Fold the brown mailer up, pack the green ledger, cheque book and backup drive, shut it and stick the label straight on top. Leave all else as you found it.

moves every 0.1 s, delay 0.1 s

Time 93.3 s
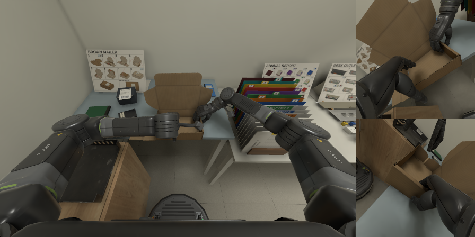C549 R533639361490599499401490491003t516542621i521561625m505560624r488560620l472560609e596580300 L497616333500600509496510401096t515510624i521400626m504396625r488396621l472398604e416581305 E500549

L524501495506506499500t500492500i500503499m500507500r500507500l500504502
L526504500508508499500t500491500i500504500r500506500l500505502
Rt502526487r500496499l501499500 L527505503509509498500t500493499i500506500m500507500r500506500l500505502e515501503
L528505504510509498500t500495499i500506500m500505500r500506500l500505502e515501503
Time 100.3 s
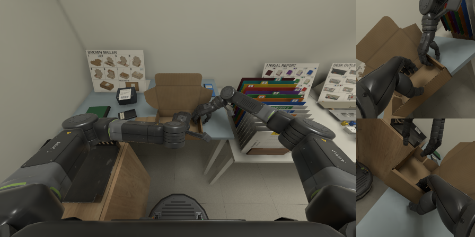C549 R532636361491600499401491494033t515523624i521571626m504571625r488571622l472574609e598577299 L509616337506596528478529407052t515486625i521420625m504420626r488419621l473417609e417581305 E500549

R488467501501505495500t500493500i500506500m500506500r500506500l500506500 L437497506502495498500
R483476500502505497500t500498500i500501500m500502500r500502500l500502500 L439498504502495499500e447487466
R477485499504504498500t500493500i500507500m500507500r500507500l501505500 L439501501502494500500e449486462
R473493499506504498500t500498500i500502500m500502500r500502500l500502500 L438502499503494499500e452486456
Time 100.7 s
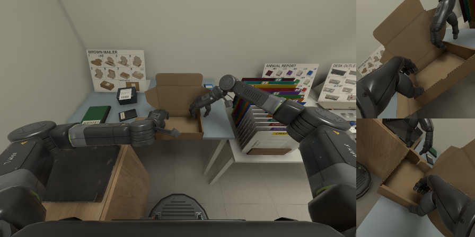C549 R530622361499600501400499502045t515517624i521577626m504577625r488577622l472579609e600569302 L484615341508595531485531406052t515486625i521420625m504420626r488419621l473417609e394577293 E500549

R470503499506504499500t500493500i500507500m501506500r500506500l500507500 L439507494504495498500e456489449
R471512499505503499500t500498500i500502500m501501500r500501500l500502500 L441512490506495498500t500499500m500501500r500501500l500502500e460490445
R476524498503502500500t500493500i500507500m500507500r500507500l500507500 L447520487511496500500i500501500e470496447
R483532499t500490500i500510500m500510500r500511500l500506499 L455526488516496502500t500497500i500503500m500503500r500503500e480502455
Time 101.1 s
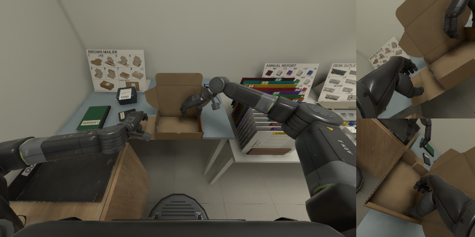C549 R517622362502600509400501508057t515511624i521583626m504583625r487583622l472586609e596568305 L455618339507593537494538408052t515486625i521420625m504420626r488419621l473417609e375572272 E500549

R491537499t500485500i500515500m500515500r500514500l500510497 L466531488521497506500t500496500i500502500m500502500r500504500l500503500
R496535500t500483499i500516499m500517500r500516500l500512495 L475534489524497509500t501487498i500506499m500504499r500503500
R499533499 L486539492522497509500t500497500i500502500m500502500
R501528499m500506500 L494545496518497509500t500490498i500507499m500504499
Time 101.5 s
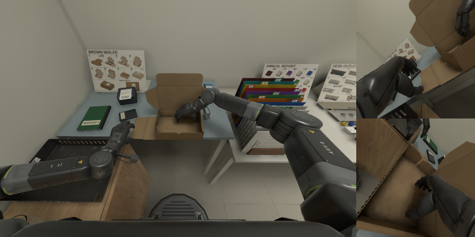C549 R512636362502599510400501509087t515496624i521599626m504598625r487598622l473595607e591576305 L438630336499579561495561421043t515481624i521423625m504423626r488423621l473421609e371576258 E500549

R501518499l499504498 L500534499512498507500t499505501i500499501m501500500e516529509
R502509499 L502516499m500499500
hold
R502508499 Lt500503500
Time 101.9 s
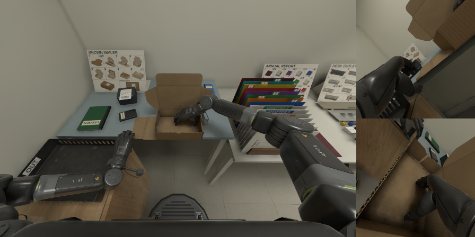C549 R511643363500599511400499509096t514490623i521604625m504603624r487604622l472602604e589580305 L436643335490566575490574434040t515479624i521425626m504424625r488423621l473421609e376587260 E500549

Rt501500500m499501501
hold
Rt501501500
Rm499502502 L501500503
hold
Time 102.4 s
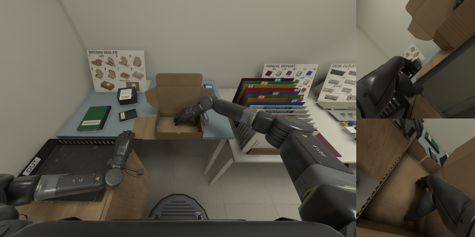C549 R511643363500599511400498509096t514489623i521604625m504603624r487604622l472603603e589580305 L436643335490566575490574433043t515482624i521424626m504424625r488423621l473421609e376588260 E500549

Rt502501501
Rt502501500
hold
Rt502502500m499503501
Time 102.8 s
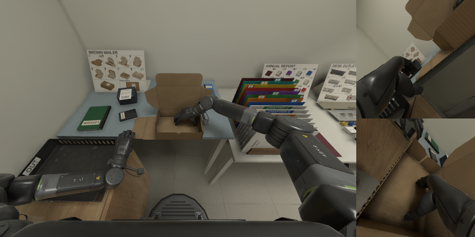C549 R511643363499599512400498509096t515490624i521604625m504603625r487604622l472603603e589580305 L436643336490566575490574433043t515482624i521424626m504424625r488423621l473421609e376588261 E500549

Rt502503500 Le499505492
Rt502504501 Le499509486
Le500511483
Le501511483
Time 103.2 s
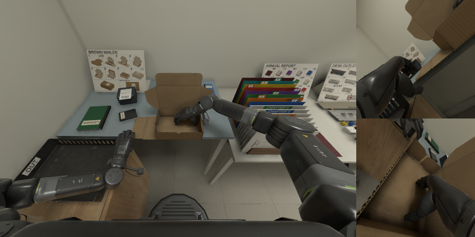C549 R511642363499599512400498509096t515490623i521604625m504604626r487604622l472603603e589580305 L436643336490566574490574433044t515482624i521424626m504424625r488423621l473421609e376589258 E500549

Rt501500501i500499501 Le502511482
Rt500505502i500495502m500498501 Le503511482
Rt500517504i500491502m500495500 Le504512482
Rt500512503i500495501m500497500 Le504513481
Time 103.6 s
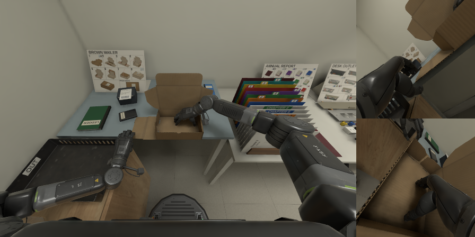C549 R511643363499599512400498509096t515491624i521601626m504603626r487604622l472603603e589580305 L436643336490566574490574433044t515482624i521424626m504424625r488423621l473421609e376594251 E500549

Rt500508502i500499500m500498500 Le505513481
Rt501504501i500500501m500499500 L501499501e504509485
Rt501501500i500501500m500499500
Rt501500500m500500501
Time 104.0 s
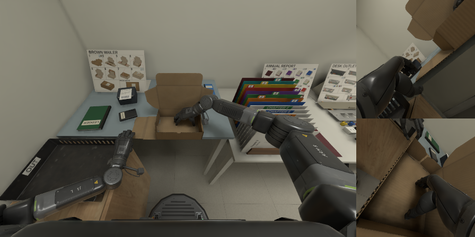C549 R511643363500599511400499509093t514494625i521601626m504603625r487604622l472603603e589580305 L436643336490566574490574433044t515482624i521424626m504424625r488423621l473421609e378599243 E500549

Rt501499500i500501500m500500501
Ri500502499
Rt501499500
L500500510
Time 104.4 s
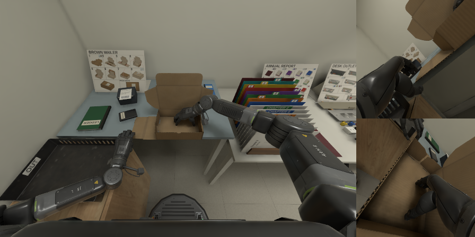C549 R511643363500599511400499509094t514493624i521601626m504603625r487604622l472603603e589580305 L436643336490566574490574433044t515482624i521424626m504424625r488423621l473421609e378599243 E500549

R502508499 L499500524500501500500
Rt501499500 L499493526500502499500
L499482515500502498500
Rt501499500 L502470509500503496500t500502500i500498500m500498500r500498500l500498500
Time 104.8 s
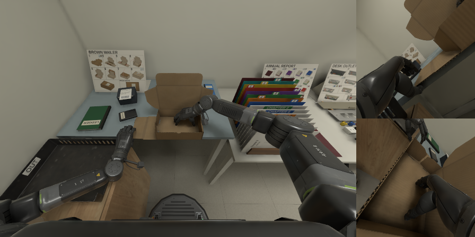C549 R511643363500599511400499509095t514492624i521602625m504603625r487604622l472603603e589580305 L436641343492566575490574433044t515482624i521424626m504424625r488423621l473421609e379600246 E500549

L506460512500504494500t500501500i500499500m501500500r499500500l499500500
Ri500501500 L511455512499502492500t500503500i500497500m500498500r500497500l500498500
L517456508499500490500t501500500i500499500m500499500r500499500l500499500e497492512
Rm500501501 L520462505499497483500t501504500i500494500m500494500r500494500l500495500e503500512
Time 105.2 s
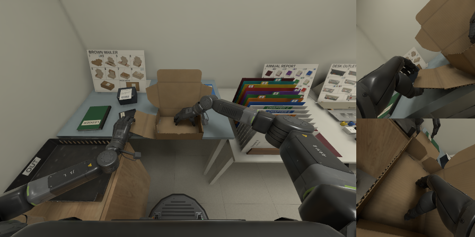C549 R511643363500599511400499509095t514492624i521602625m504602625r487604622l472603603e589580305 L439625347501567574495574433050t514487624i521422626m504422625r487422621l473420609e376594248 E500549

L519471505497495474500t501500500i500499500m500499500r500499500l500497500
L521479506497495472500t501505500i500494500m500494500r500494500l500494500
L524488505498497478500t501501500i500499500m500498500r500499500
L528497505496499487500t502506500i500493500m500493500r500493500l500495499
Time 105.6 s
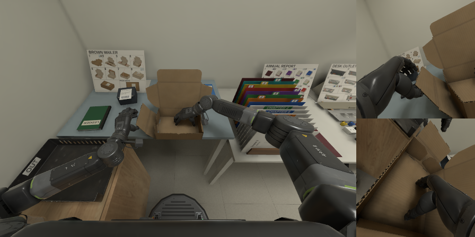C549 R511643363500599511400499510095t515492624i520602625m504603625r487604622l472603603e589580305 L448614349519566573524569431059t514492624i521418626m504418625r487417621l473414609e379597252 E500549

L530506506492503494500t502503500i500499499m500498500r500499500l500497499
L528513507488506500500t502508500i500494500m500494500r500494500
L522516507486508504500i500496500l500499500e506497522
L517517506486509505500t502506500e502491522
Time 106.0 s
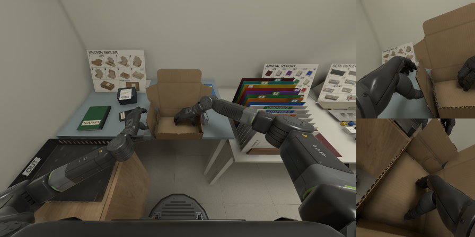C549 R511643363500599511400499510095t515492624i520602625m504603625r487604622l472603603e589580305 L460617351528573562524558422068t514496624i521413626m504412625r487412621l473410609e385603258 E500549

L514517506487510506500
L510512504490511506500t503502500l500498500
L508505503495512506500t503502500i500499500r500499500
L506501501498512507500t503501500
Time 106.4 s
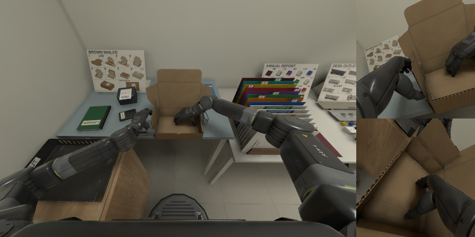C549 R511643363500599511400499510095t515492624i521602625m504603625r487604622l472603603e589580305 L465624352529585545507545411074t515499624i521411626m504410625r487410621l473408608e385598266 E500549

L506499501500511509500i500498500m500498500r500498500l500498499
L507499501500511510500t499499500
L508499501500511512500i501498500m500498500r500498500l499496499
L510500501499512513500t498499500i502497500
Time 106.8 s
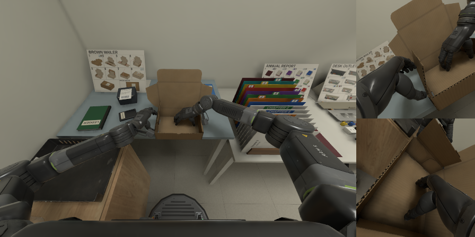C549 R511643363500599511400499510095t515492624i520602625m504602625r487604622l472603603e589580305 L467624352524588540487544411076t516500624i519409626m504408625r487408621l473410609e384593270 E500549

L512501501498514514500
L513502503496517514500
L514503504494521513500t500499500i504498500m500501500r500501500l500503501
L512504506493524510500t500496500i503504500m500503500r500503500
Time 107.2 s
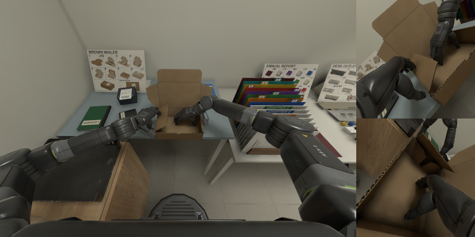C549 R511643363500599512400499510095t515492624i520602625m504602625r487604622l472603603e590580305 L470624353515593535464538414077t515499624i519407625m504408625r487407621l472406607e385588277 E500549

L508504507493527506500e500463522
L505503508494526503500t500494500m500505500r500505500l500503501e500459521
L501502508496523500500t500496500i500505500e502466517
L500502507497521499500t500494500m500502500e504480512
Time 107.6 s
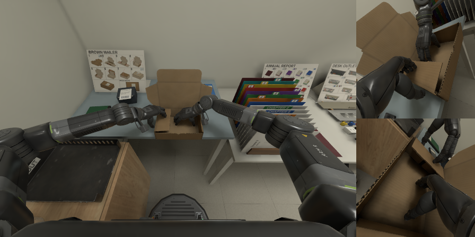C549 R511643363500599511400499509095t515492624i521602625m504603625r487604622l472603603e589580305 L473626355516597520430525433068t515494624i521410625m504412625r487412621l472410609e385574286 E500549

L500502507498520499500t500486500i499508500m500503500r500503500l500503500e506496508
L501501507498521499500t501478498i499512500m500506500r500503500l500503500e509513505
L501501507498522498500t501478497i500512500m500507500e513524505
L501501507498525497500t500506500i500501500m500502501r500503500l500502500
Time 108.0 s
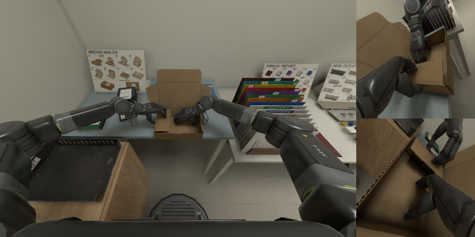C549 R511643363500599511400499509095t515492624i521602625m504603625r487604622l472603603e589580305 L473626358522597512414525456047t515480624i520420625m504417625r487415621l472414609e387571289 E500549

L503501509499529496500i501497500m500501501r500503500l500502500
L505502510499530496500t499512501i500495500l500502500
L504502506499520497500t500505500i500498500m501499500
Lt500501500
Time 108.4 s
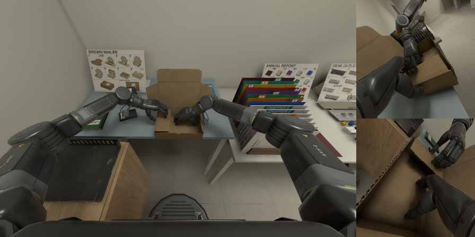C549 R511642362500599511400499510095t515492624i521602625m504603625r487604622l472603603e589580304 L474626362530595501405530492054t515488624i521419625m504420625r487418621l473416609e397579295 E500549

L500500498
hold
Lm500500501
hold
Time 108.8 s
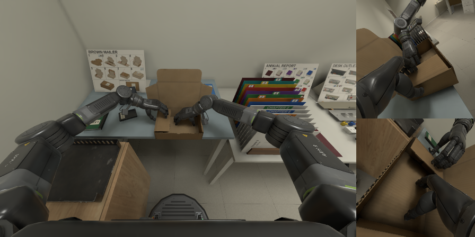C549 R511642362500599511400499509095t515492624i521602625m504603625r487604622l472603603e589580305 L474626361531595500405530494055t515488624i521419625m504418625r487418621l473416609e400580297 E500549

L501501500500501501500t500499500
L502505500503501504500i500501500m500501500
L504509499505501508500i500501500r500502500l500502500
L504512499503501513500t500495500i500503500m500501500
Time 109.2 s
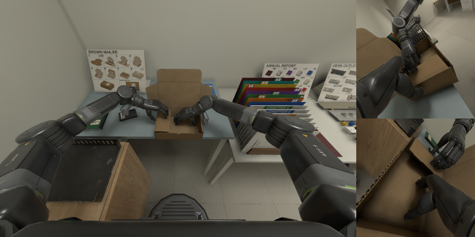C549 R511642362500599511400499509095t515492624i521602625m504603625r487604622l472603603e589580305 L474628362527596502404527496054t515488624i521419625m504419625r487418621l473416609e400580297 E500549

L504514500500501515500t500489499i500506500m500503500r500504500l500504500
L502516501498501515500t501483498i500508499m500504499r500505500l500505500
L500517501497500514500t500492499i500503500m500502500e513490511
L499516500498499510500i500502500m500503500r500505500l500505500
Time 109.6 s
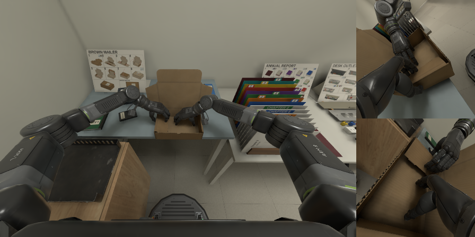C549 R511642363500599511400499509095t515492624i521602625m504603625r487604622l472603603e589580305 L474634362507600502400507497042t515480624i521425625m504422625r487423621l473421609e403577300 E500549

L498514500t500495500i500503500m500503500r500504500
L497510500500501502500t501494500i500505500m500504500r500504500l500504500
L496506500500502501500t501493499i500505499m500503500r500501500l500503500
L496503500500502501500t501492499i500506499m500504500r500501500l500504500
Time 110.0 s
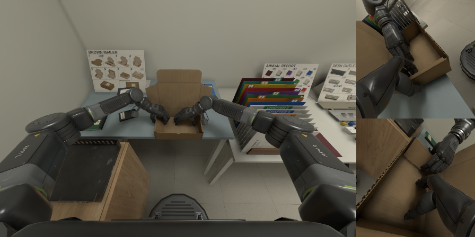C549 R511643362500599511400499509095t515492624i521602625m504603625r487604622l472603603e589580305 L473638362500600501400500497035t515477624i521427625m504425625r487428621l473426609e405576302 E500549

L496503499500502500500t500492498i500506499m500504499r500501500
L496502499t500492498i500507499m500504499l500503500
L495501500499501498500t500492498i500507499m500504499r500502500
L496499500t500493499i500507499l500502500
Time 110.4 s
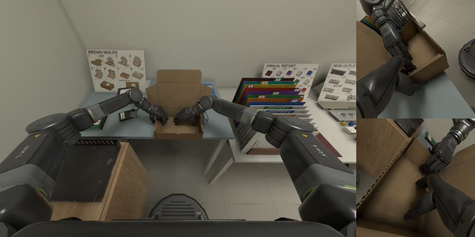C549 R511643362500599511400499509095t515492624i521602625m504603625r487604622l472603603e589580304 L471639362500600501400500500025t515470622i521431624m504429624r487429621l473430609e405576302 E500549

L496499500500500497500t500493499i500508499m500504500r500502500l500502500
L496498500500500497500t500493499i500510498m500505500r500502500l500502500
L496498500500500497500t501492498i500512497m500506499l500503500
L496499500500500498500t501491498i499514497m500508498r500503499
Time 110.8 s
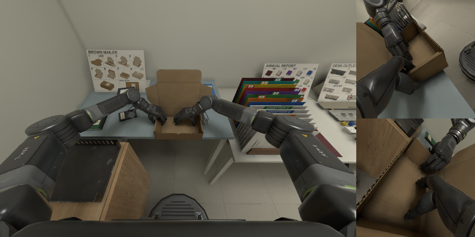C549 R511643362500599511400499509095t515492624i521603625m504603625r487604622l472603603e589580304 L470639362505600500400505500021t515466622i521431625m504431625r487430622l473432609e404578301 E500549

L496499500500500498500t501489497i499515496m500509498l500503500
L496498500t501488497
Lt501487496i500515496m500509498l500502500
Lt501486495i500516495m500509497l500502500
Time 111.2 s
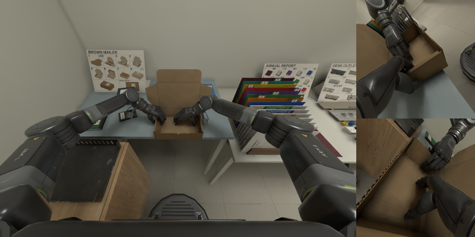C549 R511643362500599511400499509095t515493624i521603625m504603625r487604622l472603603e589580304 L469639361507600500400507500016t515464622i520434625m504433625r487433621l473435609e404578300 E500549

Lt501485495i500516495m500509497r500501500l500503500
Lt501484494i499516495m501509497r500501500
Lt502483494l500502500
Lt502483493i499515495m500508497r500501500
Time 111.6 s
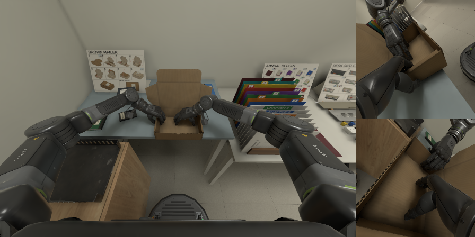C549 R511643362500599511400499509095t515492624i521603625m504603625r487604622l472603603e589580304 L469640362507600500400507500005t515461622i520441624m504440623r487434621l473438609e404578300 E500549

Lt502483493i500513496m500505499r500502500l500501500
Lt502482492i500514495m500506498l500501500
Lt502480492i500515495m500506498r500502500
L500499500t502478491i500516494m500507498r500502500l500501500
Lt503477489m500508497l500502500
L501500499t503475488i499518492m501509496r500502500
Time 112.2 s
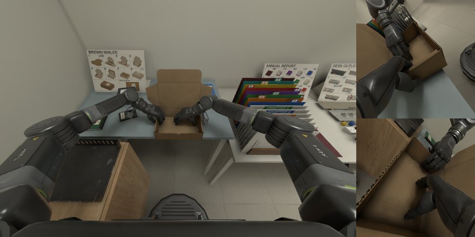C549 R511643362500599511400499509095t515492624i521603625m504603625r487604622l472603603e589580304 L469639362507600500400507500004t515460622i522441625m504441624r487437621l473439609e404578300 E500549

L501501499t503474488i498519492m501510496r500502500
Lt503473487r500502500l500502499
hold
Lt503472486r500502500
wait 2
R502485498 Lm500510495r500503499l501501500
R502464495498502497500t500501500i500496500m500497500r500497500l500497501e508476505
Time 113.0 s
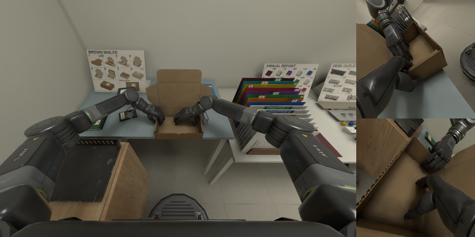C549 R511643362500599511400499509095t515492624i521603625m504603625r487604622l472603603e589580304 L469639362507600500400507500003t516460623i522442625m505441624r487440621l473440609e404578300 E500549

R496454483496511494500t500506502i500493501m500494500 L500501499
R491461466492520491500t500514503i500486501m500491500r500493500l500495502
R487466458491525489500t500503500i500498500m500497500r500497500l500502499
R487468459490527489500t500503500i501500500m500499500r500493500l500498501
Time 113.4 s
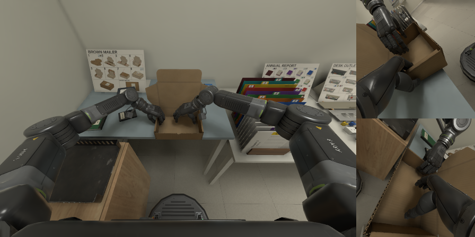C549 R510628354509600504403508523083t515498626i521595626m504598625r487600622l472599605e593568306 L469639361507600500400507500003t516460623i522442625m505442624r487441620l473440609e404578299 E500549

R485471464491527491500t500513500i500496500m500497500l501495503
R483475470494527494500t500497498i500498499m500495500l500503499
R480484481500528500500t500500498m500495500r500496500l500501500
R477492491505529505500t500497498i500498499m500495500r500496500l500498501e486496506
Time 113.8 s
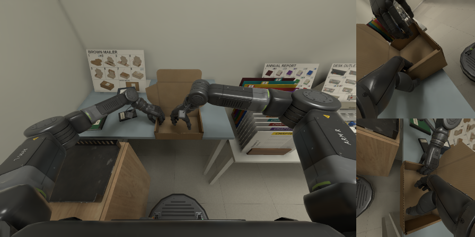C549 R504616339520597487421524556069t515507626i521590626m504593625r487593622l472597606e589558309 L469639361507600500400507500003t516460623i522442625m505442624r487441620l473440609e404578300 E500549

R475496496507528507500t500503500i500495500m500495500r500496500l501491504e482499507
R475497497508527507500t500505500i500494500m500495500r500496500l501490504 Lt503473487m500511495
R474501497513523509500t500505500i500494500m500495500r500495500l500489502
R474505497519517511500t500504500i500495500m500495500l500495501
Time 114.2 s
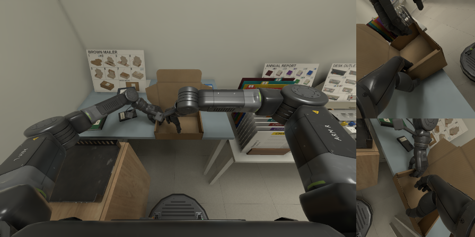C549 R494614337508599491449512585067t515505625i521587625m504587625r488589622l473592608e582558312 L469639361507600500400507500003t516460623i522442625m504442624r487441620l473440609e404578300 E500549

R473511497524511512500t500504500i500496500m500495500r500495500l500496500
R471515497527507512500t500504500i500497500m500496500r500495500l500498500
R464516497521504508500t500504500m500499500l500497500e465529501
R461515498511502504500t500511500i500494500m500497500e460520501
